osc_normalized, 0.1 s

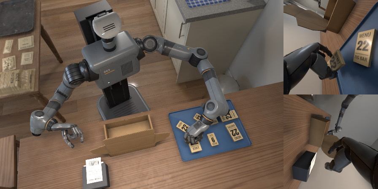R 379 -366 147, 94 3 -34, 2 99 15, 20, tips 17 22 124, 26 71 125, 6 44 75, -13 40 67. L 650 167 75, 49 -14 -86, 15 99 -7, 32, tips 16 -13 123, 26 -79 125, 6 -44 70, -13 -40 62. Base. Camera 786 -188 1147, -43 21 -88, 48 87 -3

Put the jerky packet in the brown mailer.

[0.000, 0.000, 0.000, 0.000, 0.000, 0.000, 0.60, 0.000, 0.000, 0.000, 0.000, 0.000, 0.000, 0.000, 0.000, 0.000, 0.000, 0.000, 0.000, -0.113, -0.026, 0.085, -0.010, -0.009, 0.014, 0.64, 0.000, 0.000, 0.000, 0.000, 0.000, 0.000, 0.000, 0.000, -0.007, 0.000, 0.000, -0.007, 0.000, 0.000, 0.000]
